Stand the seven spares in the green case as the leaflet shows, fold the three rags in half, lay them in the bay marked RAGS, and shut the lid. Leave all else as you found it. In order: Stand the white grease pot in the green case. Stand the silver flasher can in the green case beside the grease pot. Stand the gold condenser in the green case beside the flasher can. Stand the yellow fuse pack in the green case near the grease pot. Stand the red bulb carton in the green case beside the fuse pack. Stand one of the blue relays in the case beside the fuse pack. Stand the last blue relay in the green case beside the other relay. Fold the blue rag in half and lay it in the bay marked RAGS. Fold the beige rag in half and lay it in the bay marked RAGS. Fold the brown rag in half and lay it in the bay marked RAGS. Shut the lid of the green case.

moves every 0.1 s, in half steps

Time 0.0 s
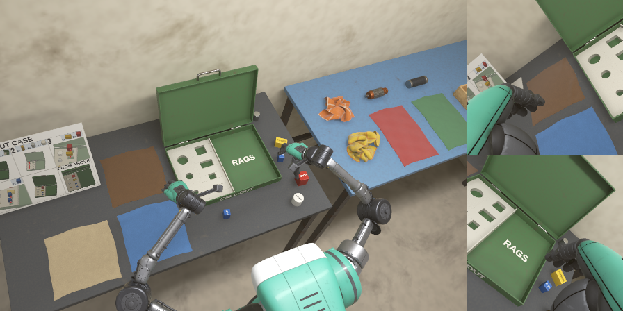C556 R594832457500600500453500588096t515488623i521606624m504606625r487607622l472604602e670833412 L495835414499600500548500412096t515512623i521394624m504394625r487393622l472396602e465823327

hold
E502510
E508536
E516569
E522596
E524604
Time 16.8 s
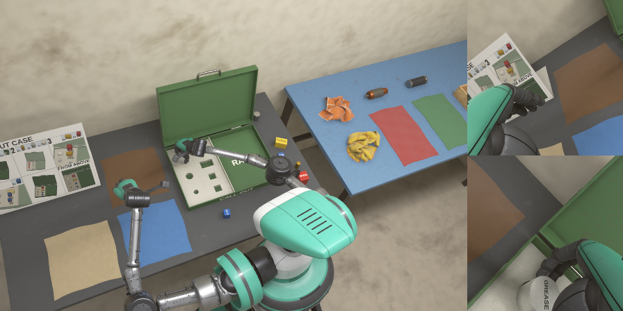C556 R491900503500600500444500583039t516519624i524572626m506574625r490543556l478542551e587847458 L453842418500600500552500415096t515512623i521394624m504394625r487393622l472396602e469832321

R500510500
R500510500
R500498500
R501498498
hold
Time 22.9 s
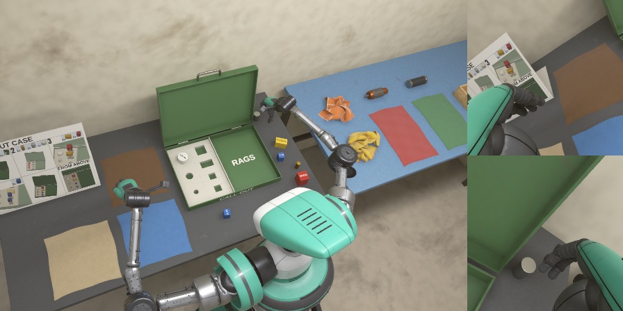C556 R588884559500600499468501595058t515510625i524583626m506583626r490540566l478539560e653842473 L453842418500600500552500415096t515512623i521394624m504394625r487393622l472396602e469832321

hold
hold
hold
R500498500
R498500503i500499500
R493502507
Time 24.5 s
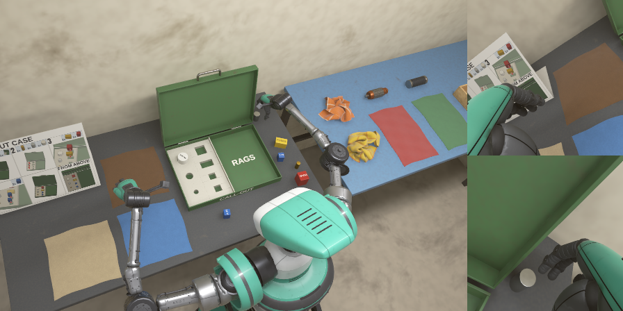C556 R584887565500600499468500595055t515511625i524582626m506582626r490540566l479539560e644842475 L453842418500600500552500415096t515512623i521394624m504394625r487393622l472396602e469832321

R495504509503502499500
R495504509
R494504510
R494504510
R494504510t500501500
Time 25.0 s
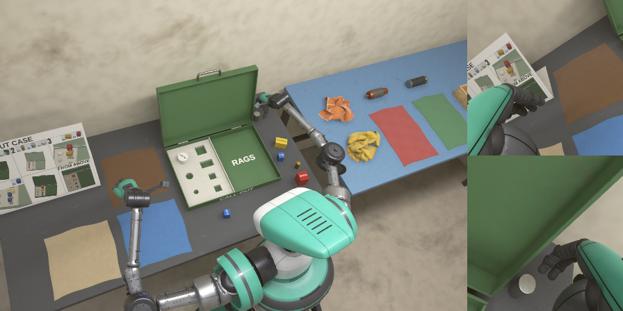C556 R583888567500600500469500595055t515511625i524582626m506582626r490540566l479539560e640843475 L453842418500600500552500415096t515512623i521394624m504394625r487393622l472396602e469832321

R493504507500500500500
R495504509
R495504509
R494504510
R494506510
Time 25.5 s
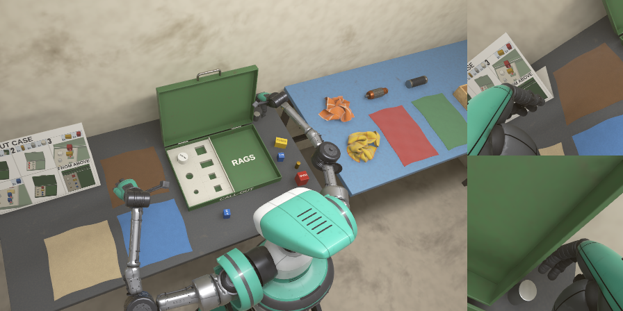C556 R581890570500600500469500595055t515512625i524582626m506582626r490540566l479539560e636843475 L453842418500600500552500415096t515512623i521394624m504394625r487393622l472396602e469832321

R494506510
R495506509
R495504509
R496506507i500499500m500499500
R495508504
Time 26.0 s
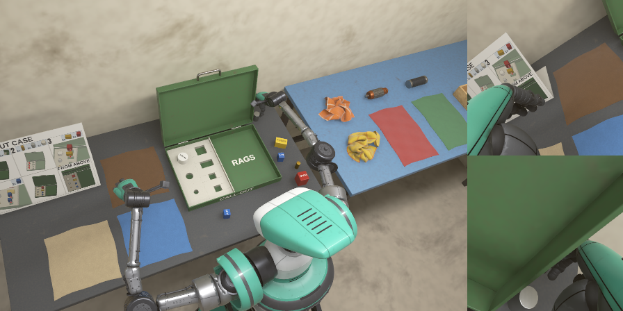C556 R579891572500600500469500595054t515512625i524581626m506581626r490540566l479539560e630843475 L453842418500600500552500415096t515512623i521394624m504394625r487393622l472396602e469832321

R499510502
R501512503
R498512503
R496512502t500501500m500499500
R499510502
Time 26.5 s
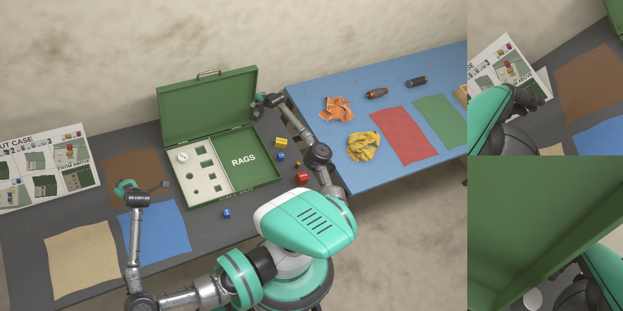C556 R579894573500600500469500595053t515513625i524581626m506581626r490540566l479539560e628844475 L453842418500600500552500415096t515512623i521394624m504394625r487393622l472396602e469832321

R500510500
R501512498
R501512498m500501500
R502512501
R500512500
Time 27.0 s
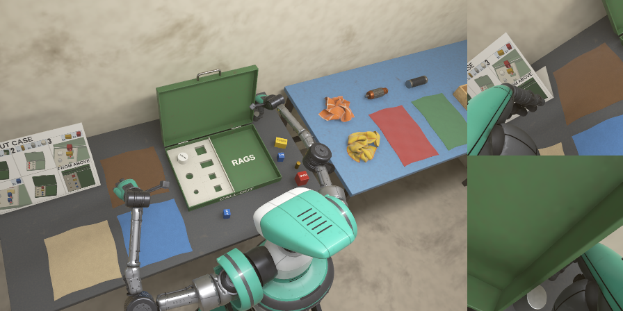C556 R579897573500600500469500595053t515513625i524581626m506581626r490540566l479539560e627845475 L453842418500600500552500415096t515512623i521394624m504394625r487393622l472396602e469832321

R500512500
R500510500m500499500
R500510500
R498512499
R500512500
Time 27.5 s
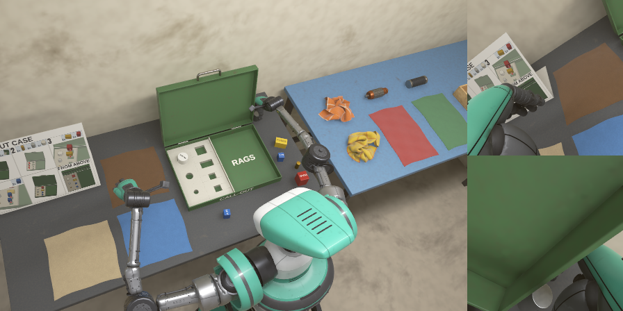C556 R579901573500600500469500595052t515513625i524581626m506580626r490540566l479539560e626846475 L453842418500600500552500415096t515512623i521394624m504394625r487393622l472396602e469832321

R500508500
hold
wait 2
Rt500505500i500495500m500494500
hold
Rt500505500i500495500m500494500
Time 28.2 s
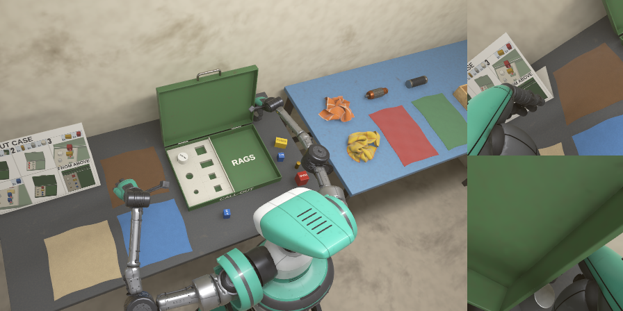C556 R579901573500600500469500595045t515516625i524577626m506576626r490540566l479539560e626847475 L453842418500600500552500415096t515512623i521394624m504394625r487393622l472396602e469832321

Rt500504500i500494500m500494500
Rt499504500i500494500m500494500
Rt499504500i500494500m500494500
Rt500505500i500494500m500494500
Rt500505500i500494500m500494500
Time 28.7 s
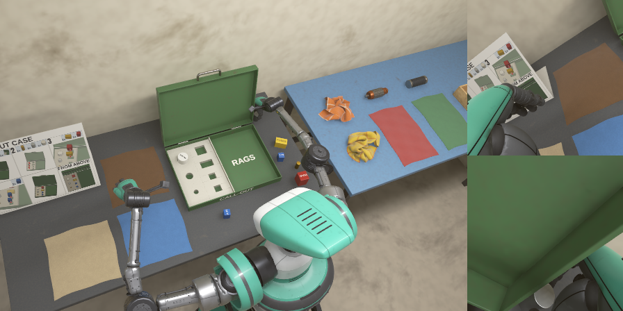C556 R579901573500600500469500595032t515522625i524569626m506567626r490540566l479539560e626847475 L453842418500600500552500415096t515512623i521394624m504394625r487393622l472396602e469832321

Rt500505500i500494500m500494500
Rt500501499i500493499m500499499
Rt500503500i500498500m500497499
Rt500508498i499498499m500496498l500500499
Rt501513497i499497498m500494498r500500497l500500497
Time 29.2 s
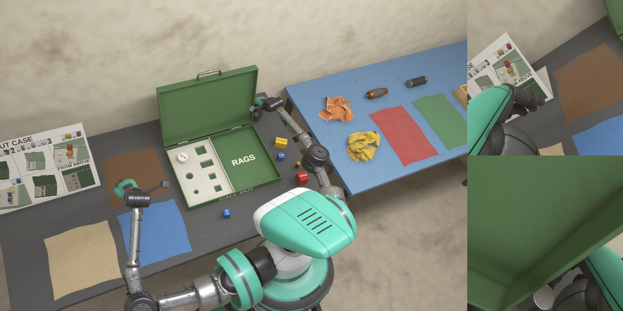C556 R579901573500600500469500595025t515523625i524563626m506564626r490540566l479539560e626847475 L453842418500600500552500415096t515512623i521394624m504394625r487393622l472396602e469832321

hold
R500500500t501511498i499495499r500500497l501500497
Rr500500497l501501497
Rt500510498r500500497
hold
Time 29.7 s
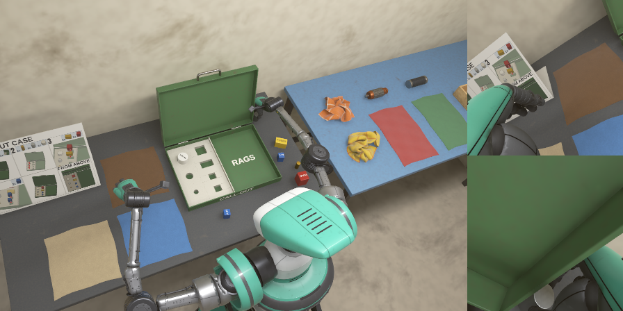C556 R579901573500600500469500595024t515524625i524563626m506564626r490540561l479540555e626847475 L453842418500600500552500415096t515512623i521394624m504394625r487393622l472396602e469832321

Rr500501497l500500498
hold
hold
R502502501r500501498l500501499
hold
hold
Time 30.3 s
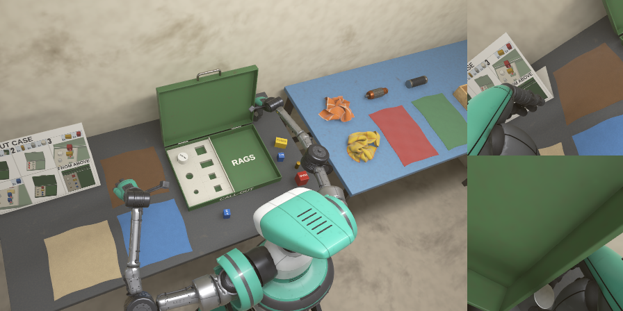C556 R579901573500600500469500595024t515524625i524563626m506564626r490541557l479541552e625847474 L453842418500600500552500415096t515512623i521394624m504394625r487393622l472396602e469832321

R503486499t500512498m500493498r499501499l500501499
R503470499t500510498i499496499m500494498
R503452499r500501499
R500444496
R507444485r500501500
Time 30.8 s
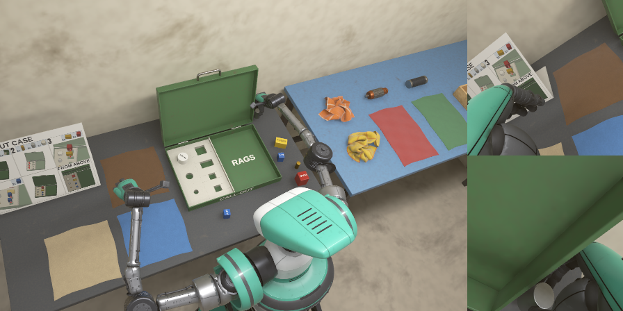C556 R579894573500600500469500595024t515524625i524563626m507564626r490542556l478542551e629844475 L453842418500600500552500415096t515512623i521394624m504394625r487393622l472396602e469832321

R514452473
R526466455
R532476437t500512497i499495498
R537484424t501514497i499494498m499493497
R535484421
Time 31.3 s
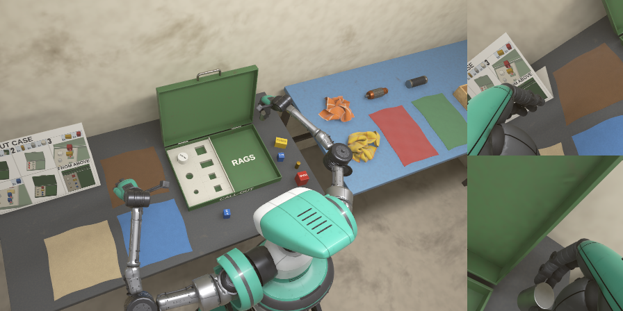C556 R586885560500600501469499595024t515525625i524563625m506564626r490543556l478542551e650842473 L453842418500600500552500415096t515512623i521394624m504394625r487393622l472396602e469832321

R531484423r500500499
R523486425
R498490428497498501500
R468494431497496501500
R441496433498492499500
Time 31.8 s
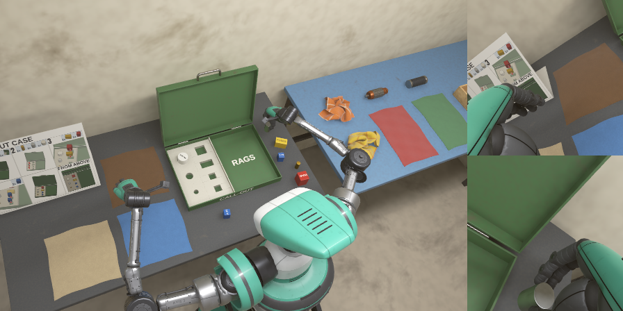C556 R587882542500600501468499595024t515525625i524563625m506564626r490543556l478542551e665841468 L453842418500600500552500415096t515512623i521394624m504394625r487393622l472396602e469832321

R428498434498492499500
R421498434498492499500
R421498434497492501500
R421500434499490502500
R422500435500490500500
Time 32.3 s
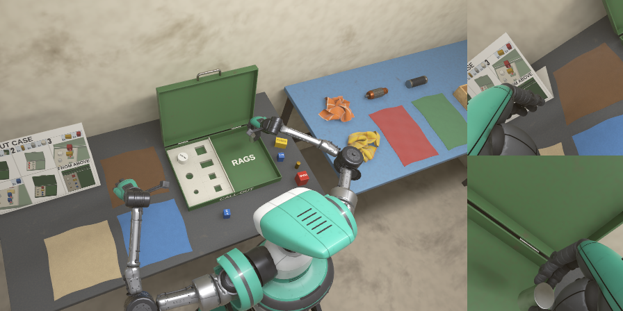C556 R568882525500600500461500592024t515525625i524563625m506564626r490543556l478542551e657842471 L453842418500600500552500415096t515512623i521394624m504394625r487393622l472396602e469832321

R422500435498492499500
R421498437498492499500
R419500438500492500500
R416502441500494500500t500514497
R414502445499494502500
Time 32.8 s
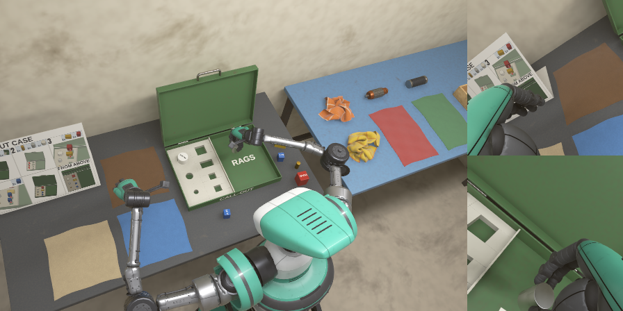C556 R547883509501600500455500589024t515525625i524563625m506564626r490543556l478542551e643843475 L453842418500600500552500415096t515512623i521394624m504394625r487393622l472396602e469832321

R414502449499494502500
R413504451
R413504451500496500500
R410504451502494501500
R410502451502494501500
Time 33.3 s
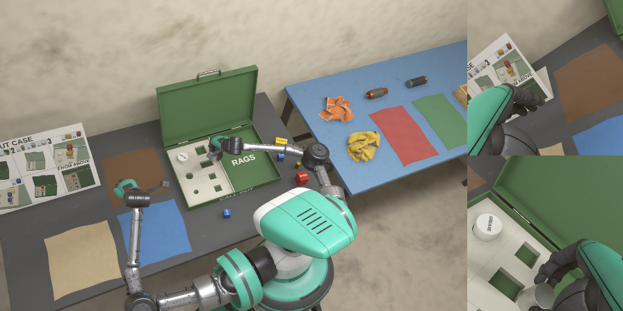C556 R525884497500600500451500587024t515525625i524563625m506564626r490543556l478542551e623844475 L453842418500600500552500415096t515512623i521394624m504394625r487393622l472396602e469832321

R411504450500496500500
R416504450500496500500
R426510456
R437516465501496503500
R458526476
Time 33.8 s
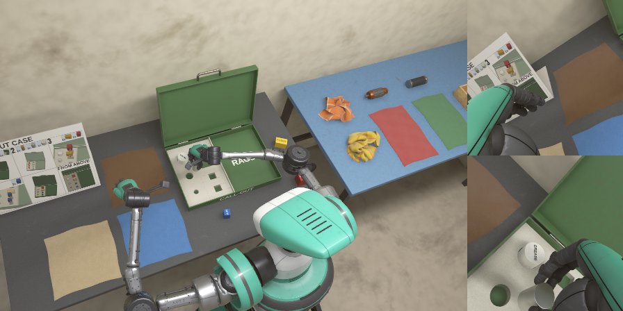C556 R506886486501600500449501586024t515525625i524563625m506564626r490543556l478542551e603844469 L452842418500600500552500415096t515512623i521394624m504394625r487393622l472396602e469832321

R474532484
R485534491
R490530494500500500500
R491522495
R495516497
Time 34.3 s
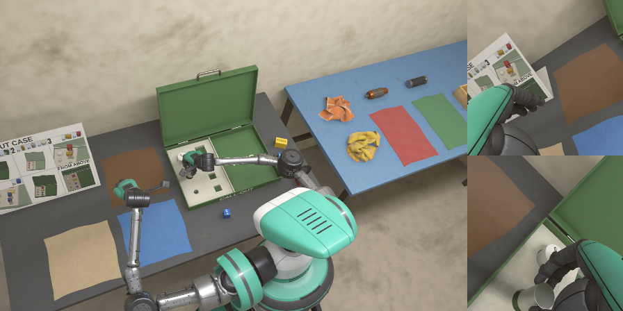C556 R500894483500600500448500585024t515525625i524563625m506564626r490543556l478542551e599847466 L453842418500600500552500415096t515512623i521394624m504394625r487393622l472396602e469832321

hold
hold
hold
R500500500
R502502501
R502506501
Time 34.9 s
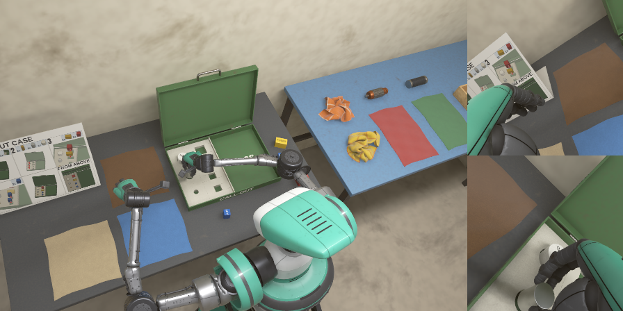C556 R500895483500600500448500585024t515525625i524563625m506564626r490543556l478542551e599847466 L453842418500600500552500415096t515512623i521394624m504394625r487393622l472396602e469832321

R502508501
R502510501
R500510500
R500510500
R500508500
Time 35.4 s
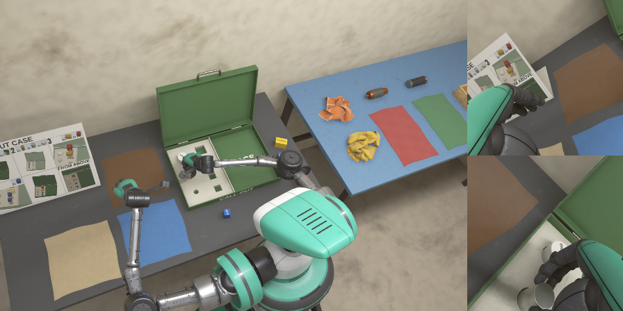C556 R500898483500600500448500585024t515525625i524563625m506564626r490543556l478542551e599848466 L453842418500600500552500415096t515512623i521394624m504394625r487393622l472396602e469832321

R500508500
R500510500
R500510500
R500510500
R501510498
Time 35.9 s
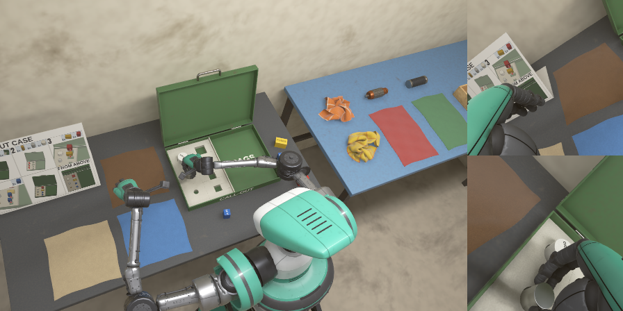C556 R500900483500600500448500585024t515525625i524563625m506564626r490543556l478542551e599849466 L453842418500600500552500415096t515512623i521394624m504394625r487393622l472396602e469832321

Rt499514497
R500498500
hold
R500500500
hold
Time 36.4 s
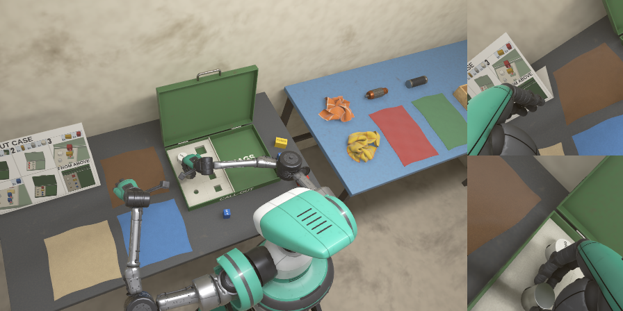C556 R499900483500600500448500585024t514525625i524563625m506564626r490543556l478542551e599849466 L452842418500600500552500415096t515512623i521394624m504394625r487393622l472396602e469832321

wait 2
Rt501511497i500496499m500494498
Rt500504499i500498499m500498499
Rt500499500i500501500m500501500
Rt500499500m500501500
Rt500499500i500502500m500502500
Rt500498500i500503500m500502500
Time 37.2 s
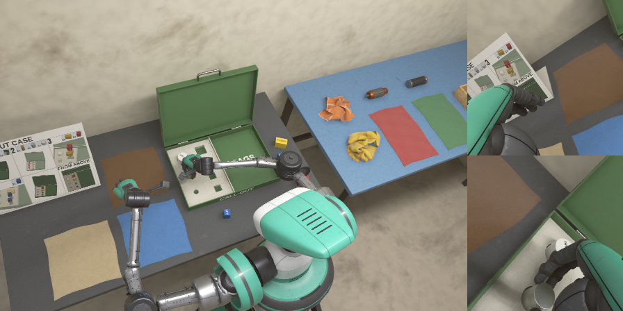C556 R500900483500600500448500585028t514523625i524565625m506566626r490543556l478542551e599849466 L453842418500600500552500415096t515512623i521394624m504394625r487393622l472396602e469832321

Rt500495500i500506500m500506500r500500501l500500501
Rt501494500i500509500m500509500r500500503l501498503
Rt501497500r500499503l501498505
Rr500498506l500499503
Rr500499504
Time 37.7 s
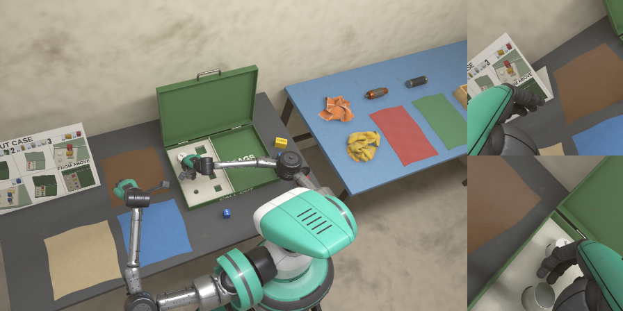C556 R500901483500600500448500585042t514518625i524574625m506575626r490541560l479540555e599849466 L453842418500600500552500415096t515512623i521394624m504394625r487393622l472396602e469832321

Rr500500504l500500502
Rr500500502
Rm500499500r500500502
Rr500500502l500500502
Rt501501500
Rr500499501
R502498501l501500501
